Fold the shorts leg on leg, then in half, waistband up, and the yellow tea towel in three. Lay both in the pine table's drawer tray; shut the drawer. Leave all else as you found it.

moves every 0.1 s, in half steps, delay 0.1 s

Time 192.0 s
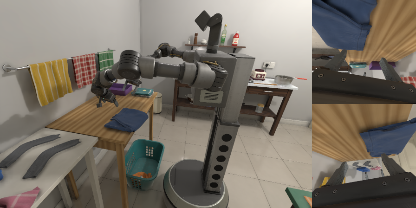C525 R444610548459572444590519460091e521531616 L425611493507578562407482533090e473529416

R491466510512500536500e527504524 L512468515505490539500e511474452
R492468509512500536500e529520528 L511470513505490539500e508488457
R492472509514500535500 L509472514505490539500e506500462
R491476510514500535500 L505476513504490537500e504512467
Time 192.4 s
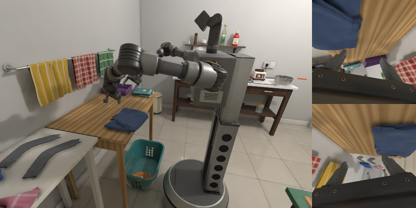C525 R443603550443565449582543463091e527531621 L428604495482575564413457526090e475523406

R491482510514500535500 L502482512504488537500e500520477
R491482510512500534500 L500482513505488539500
R490482508512500534500 L500482513505490539500
R492484507512500536500 L500484513505490539500
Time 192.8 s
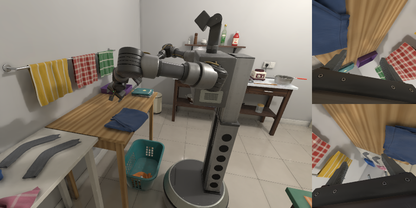C525 R441599552428553455569565468091e530534624 L428600498458565563426435518090e476525401

R490484508514498535500 L500484513505490539500
R491486510514498535500 L500484513505488539500
R490484508512500536500 L499484511505488539500e493522517
R490486508512500536500 L501484510505490539500e493530515
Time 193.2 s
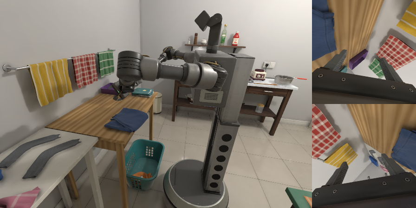C525 R439595553418538458551583476091e533541627 L429596501438549561445417511090e475529402

R488484508512500536500 L501484510505490539500e492552509
R486486509514500535500 L501484510505490539500e492570507
R487486506514500535500 L501486510505490539500e493580517
R487486506512500536500 L501484508505488539500e493578536
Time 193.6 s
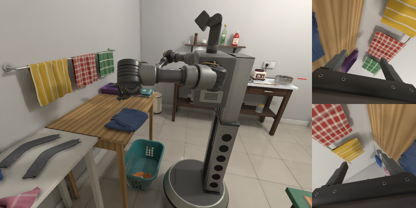C525 R436592555410521461529594484091e533549627 L429593503424529558468405506090e473538404

R488488508512500536500 L501488508505488539500e495576559
R488488508512500536500 L499486509505488539500e499582570
R487490506514500535500 L499486509505490540500e506590572
R487492506514500533500 L500488506505490540500e514602561
